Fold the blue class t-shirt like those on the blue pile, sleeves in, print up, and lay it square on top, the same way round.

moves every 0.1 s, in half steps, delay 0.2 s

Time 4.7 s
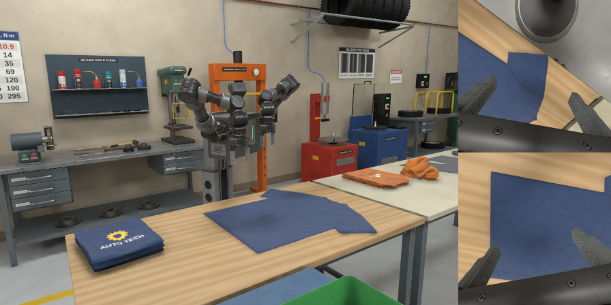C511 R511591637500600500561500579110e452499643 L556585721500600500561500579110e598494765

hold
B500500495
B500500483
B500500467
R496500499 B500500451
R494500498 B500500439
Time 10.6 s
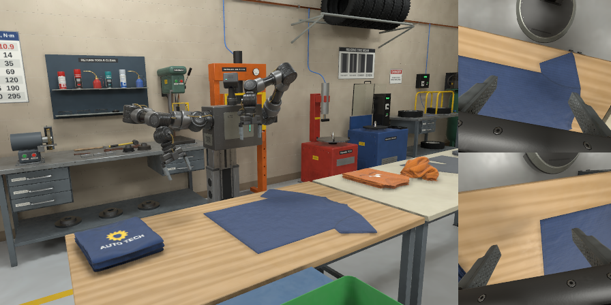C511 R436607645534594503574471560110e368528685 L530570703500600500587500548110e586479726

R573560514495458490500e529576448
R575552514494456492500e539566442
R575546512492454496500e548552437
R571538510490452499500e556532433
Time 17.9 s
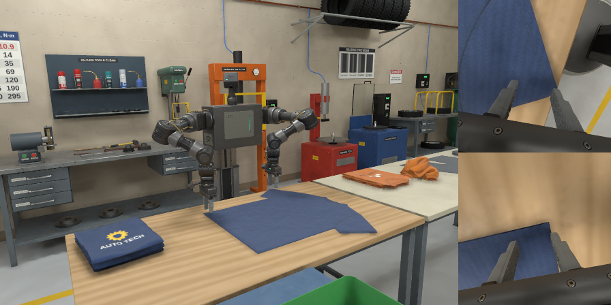C511 R469652636500600500452500588049e419549639 L564650722500600500452500588051e614545711

R500512500 L500524506e506536508
R500506500e504496498
R500502500 L500504500
hold
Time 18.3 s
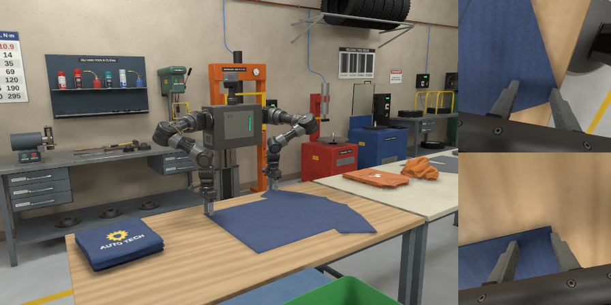C511 R469655635500600500452500588049e419551639 L565655723500600500452500588048e615552712

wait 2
R500502498 L500502500
R502504498 L500504500
R502506496 L500506500
R502506496 L500506498
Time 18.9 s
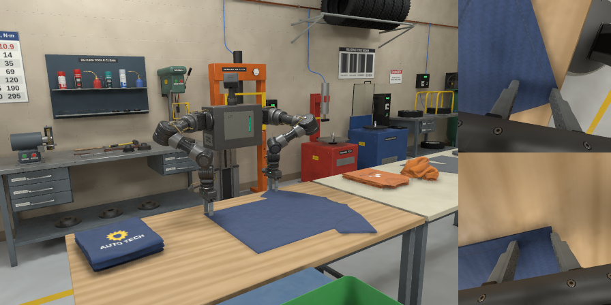C511 R469656635500600500452500588049e420550639 L565655723500600500452500588048e616553712

R502506498500500500497 L498506498
R502506498 L498506498
R502504498
hold
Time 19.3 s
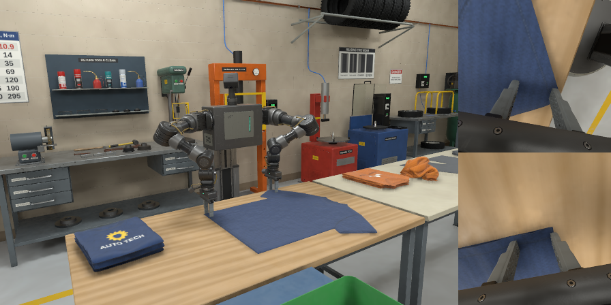C511 R469657634500600500452500588049e421551639 L565656723500600500452500588048e616554712

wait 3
R500504500500500500503
R500504500500500500496 L500504498500498500494
R502504498 L502504498
R502504496502500500490 L502504496498500500490
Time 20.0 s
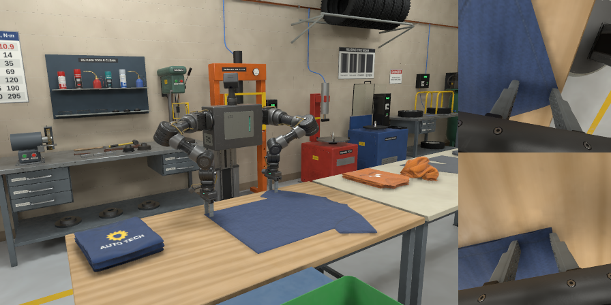C511 R470657634500600500452500588046e421551639 L565657723500600500452500588048e616554712

R502504496502500500494 L504504494498500500490
R502504496500500500492 L504504494500500500491
R502504496 L504504494
R502504496500500500494 L504504494500500500494
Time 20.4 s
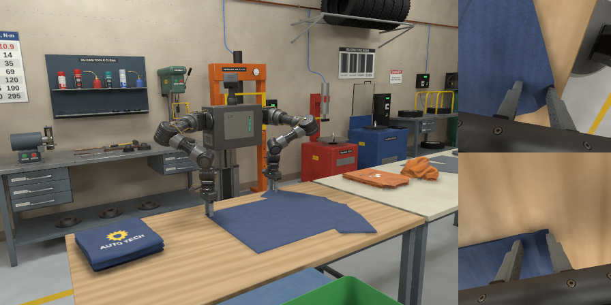C511 R470657633500600500451500587036e421551639 L565657722500600500452500587038e616554712

R504504494 L504504492
R502504494502500500494 L506504494500500500494
R504504494 L506504494
R502504496500500500494 L504504494500500500494
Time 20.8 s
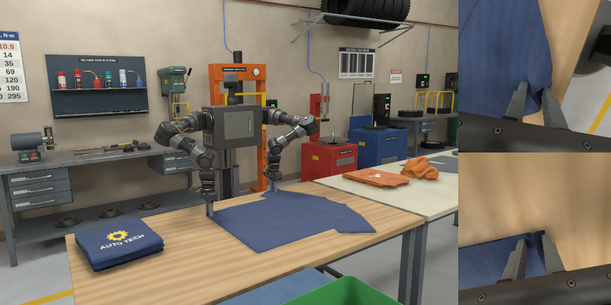C511 R470657633500600499451501587024e422551639 L565657721500600500452500588024e617554713

R502504496 L504504492
R502504496500500500494 L504504494500500500494
R504504494500500500494 L504504494500500500494
R504504494 L504504494
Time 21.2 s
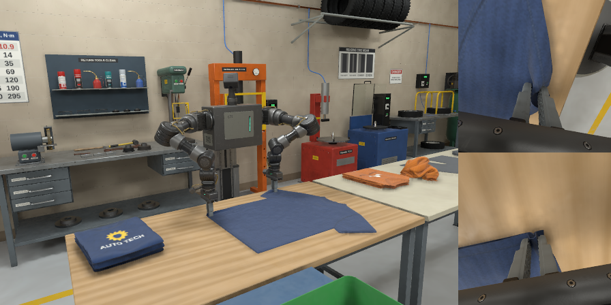C511 R471657632500600500451501587013e422551638 L566657720500600500452500588012e617554713

R504504494 L504504492
L504504494
hold
L502504496
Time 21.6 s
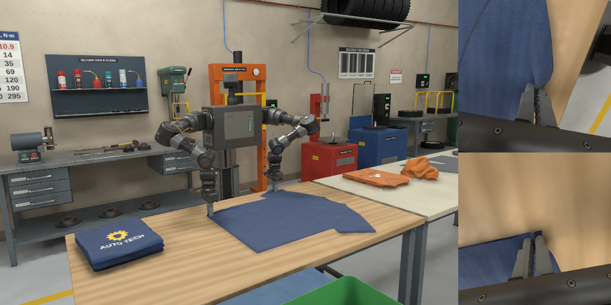C511 R471657631500600500451501587006e423551638 L566657719500600500452500588004e618554714

hold
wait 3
R502500496 L505490490
R504494492 L511478483
R505486490 L513466477
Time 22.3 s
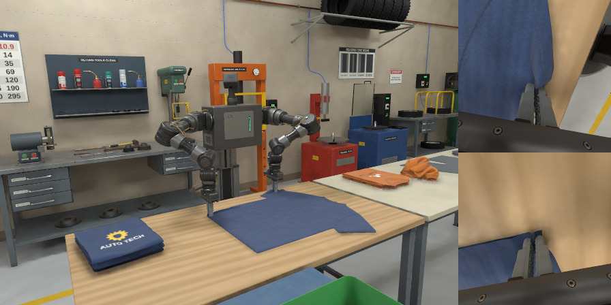C511 R471657631500600500451501587005e423551638 L567656719500600500452500588004e618553714

R506482492 L513460475
R505480490 L516456471
R505480488 L518456469
R507478486 L520456467
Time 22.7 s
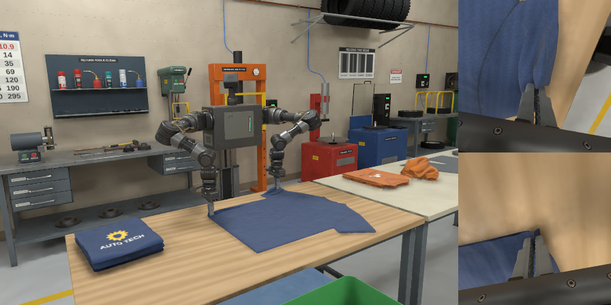C511 R472654629500600500451500587005e423550638 L569649714500600500452500588004e620547715

R509478485 L524454461
R509478483 L525454456e507450512
R509478481 L525456456
R511476479 L527454450
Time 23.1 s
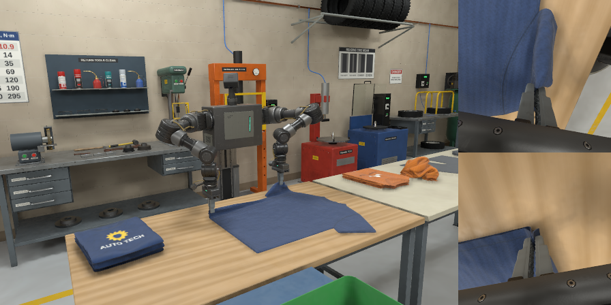C511 R474650626500600500451501587005e424547638 L574640706500600500452500588004e623538717

R511474477 L531452446
R513474475 L535452440
R513476475 L535456440
R513478475 L535460440
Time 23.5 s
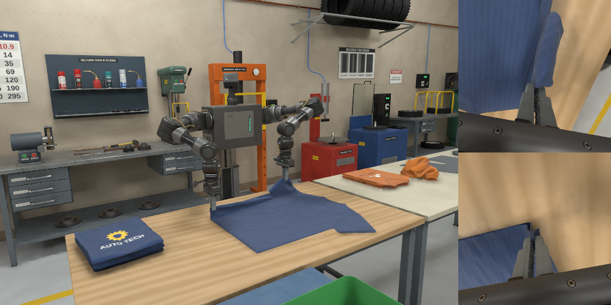C511 R476644621501600500452501587005e425544637 L580630696500600500452500588004e625528720

R510480473 L535466440
R510486473 L533478442
R511494475 L531488444
R511498477 L531496448e483496487
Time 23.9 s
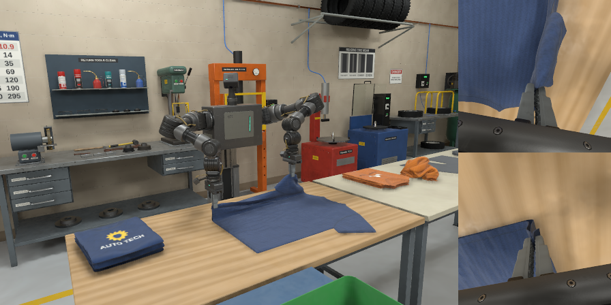C511 R478640616500600500452500587005e428542636 L587623684499600500452500588004e625523721

R511500477 L527500452
R509500479 L525502454
R509500481 L523504457
R509498481 L522506461
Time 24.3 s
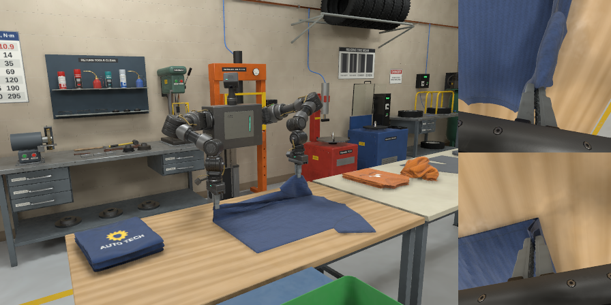C511 R481640611500600500451500587005e432541636 L593622673500600500452499588004e622522719

R507500482 L520508465
R507500484 L518510467
R505500488 L516510471
R505498488 L515510475
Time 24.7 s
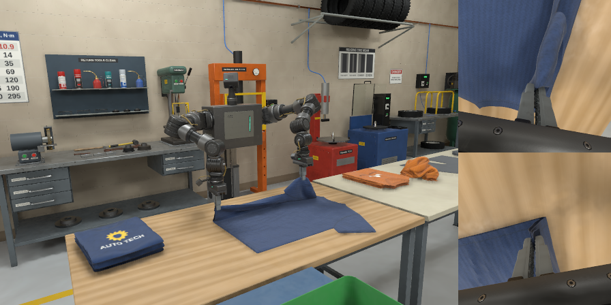C511 R482640608500600500451500587005e435542635 L597623665500600500452500588004e618524716

R503500490 L513510479
L507506488
R502500498
Re504494500
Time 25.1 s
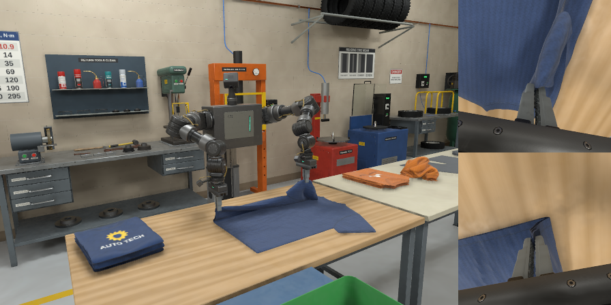C511 R483640605500600500452500587005e437542635 L600625660500600500452500588004e616527713

hold
hold
hold
hold
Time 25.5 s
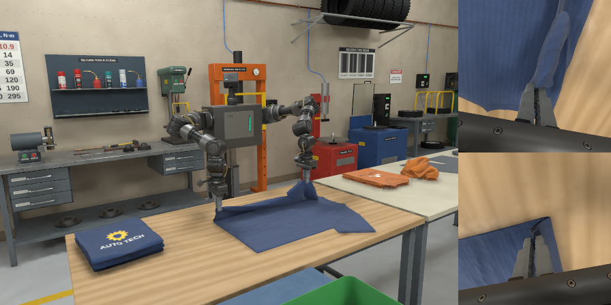C511 R484640605500600500451501587005e438541635 L600626660500600500452500588004e615527713

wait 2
R498500502
R498500504 L498500502 B501500500
R496500504 L496500504 B502500500
R496498506 L496500506 B503500500
R496500508 L496500508 B505500500
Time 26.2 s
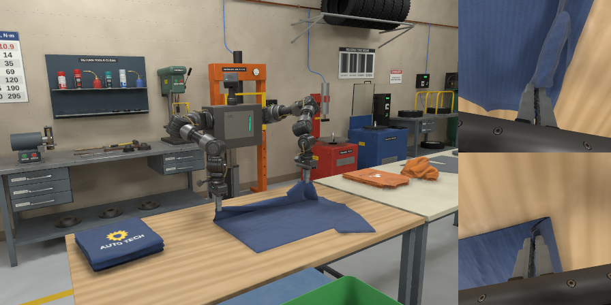C511 R483640605500600500451501587005e438541635 L600626660500600500452500588004e615527713

R495500510 L495500510 B506500500
R493500512 L495500512 B507500500
R491500515 L493500514 B508500500
R491500517 L491500517 B509500500
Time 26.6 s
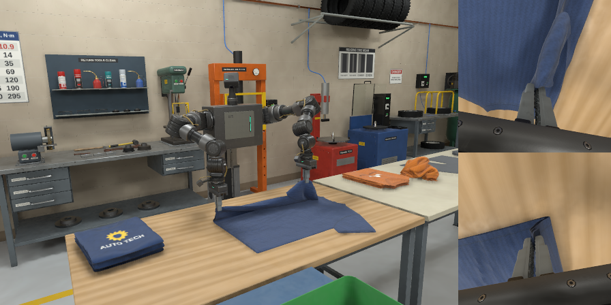C511 R483640605501600500452501587005e437541633 L600626660500600500452500588004e617527712

R491500519 L489500519 B509500500
R489500519 L489500521 B510500500
R487498521 L489500523 B512500500
R487500523 L487500523 B513500500
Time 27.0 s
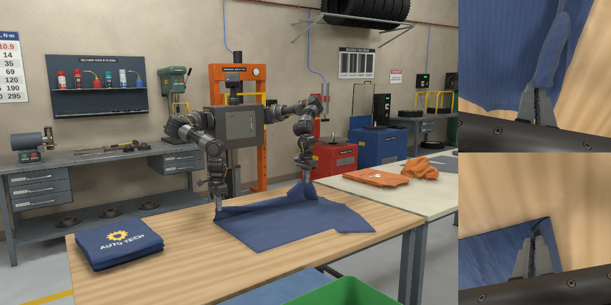C511 R483640605500600500451501587005e436541631 L600626660500600500452500588004e621526710

R487500525 L487500523 B513500500
R485500525 L485500525 B513500500
R484498529 L484498529 B514500500
R484500529 L484498531 B515500500
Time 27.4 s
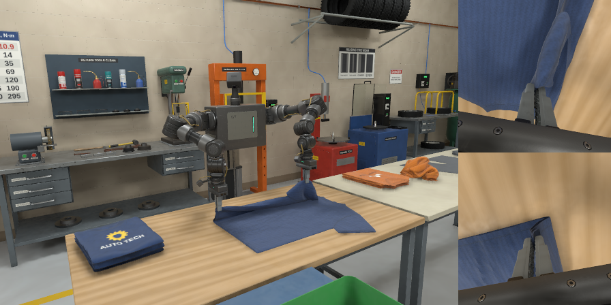C511 R483640605500600500451501587005e434541627 L600626660500600500452500588004e625526707

R484500529e480492505 L484500531 B516500500
R484500529e482496507 L484502529 B517500500
R484500531e478498507 L484500531 B517500500
R482502533e476502507 L484500533 B517500500
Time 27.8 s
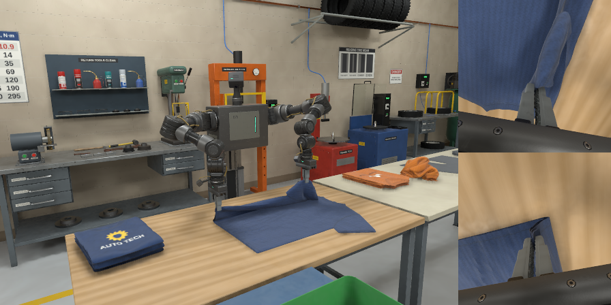C511 R483640606500600499451501587005e432541623 L600626660500600500452500588004e631525704

R484496531 L482496531 B517500500
R480500533 L480502535 B517500500
R482502533 L482502533 B517500500
R482500533 L482498531 B518500500
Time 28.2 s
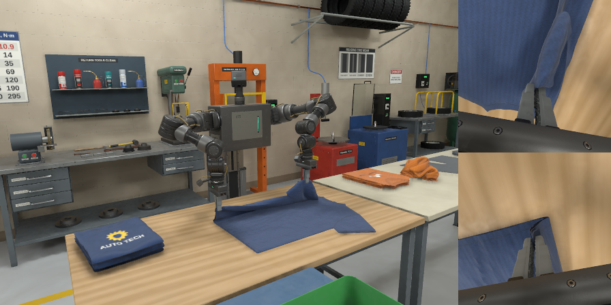C511 R483639605501600499451501587005e431540618 L600625660500600500452500588004e636524699

R482500533 L482498531 B518500500
R482500531 L482500533 B517500500
R482500533 L482500533 B517500500
R482500533 L482500533 B517500500
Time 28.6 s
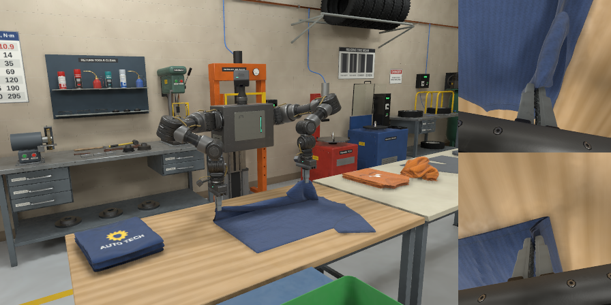C511 R483640606501600499452501587005e430541613 L600626660500600500452500588004e641524693

R482500531 L484500531 B516500500
R484500529 L486500529 B516500500
R484498529 L486500529e494494500 B515500500
R486498529e488496507 L486500527 B515500500
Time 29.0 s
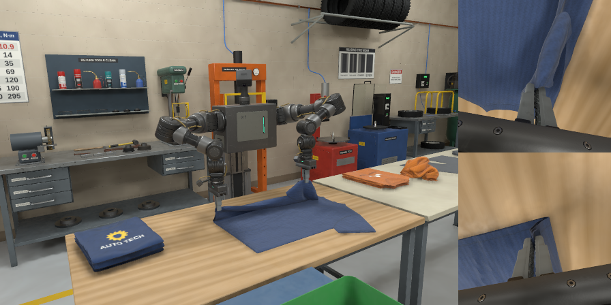C511 R483640606500600500451501587005e429542608 L600626660500600500452500588004e644524687

R486500527 L484500527 B514500500
R485498525 L484498527 B514500500
R485500523 L487500525 B513500500
R487500523 L489500523 B512500500
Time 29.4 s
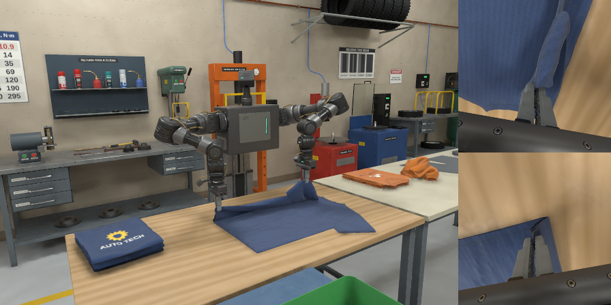C511 R483640606501600499451501587005e429542604 L600626660500600500452500588004e647523681

R489500523 L487500521 B511500500
R489500521 L489500521 B510500500
R491500517 L491498519 B509500500
R491500515 L491498517 B508500500
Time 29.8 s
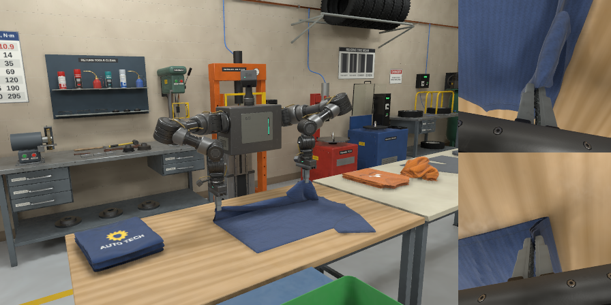C511 R483640606501600500451501587005e429542601 L600626660500600500452500588004e649523676

R493500514 L491500513 B507500500
R493500512 L493500510 B506500500
R495500510 L495500510 B506500500
R494498506 L496500508 B504500500
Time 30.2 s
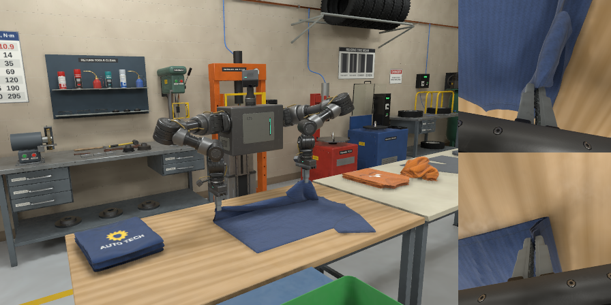C511 R483640606501600500451501587005e429543599 L599626661500600500452500588004e650524672

R496498504 L498500506 B503500500
R498500504
hold
hold
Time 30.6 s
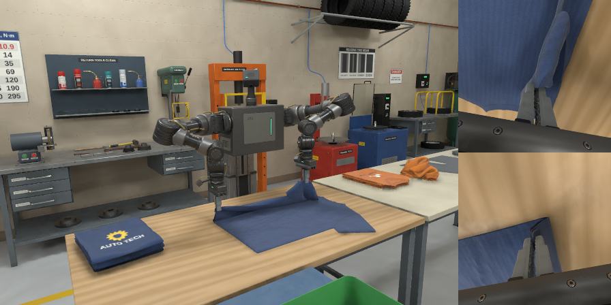C511 R483640606500600500451501587005e429543598 L600626660500600500452500588004e650524670

R500498500
hold
hold
hold
hold
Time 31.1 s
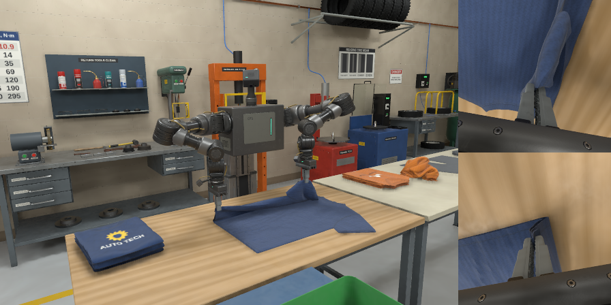C511 R483640606500600500451501587005e429543598 L600626661500600500452500588004e650524670

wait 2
R502502498504500502500 L504506494504500502500
R502506498508500506500 L509514485508500506500
R504508496510500507500 L513520477510500507500
R504510494512500507500 L515522475512500507500
R504510494514500507500 L514524473514500507500
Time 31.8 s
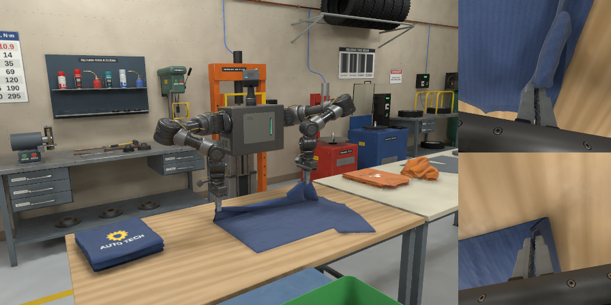C511 R483640606498600503452496587005e431543597 L600627659498600504452496587004e651525671

R502510496517500509500 L514526473517500509500
R502512496519500511500 L514526473517500509500
R502512496519500511500 L516528473517500509500
R502512496519500511500 L516530473517500509500
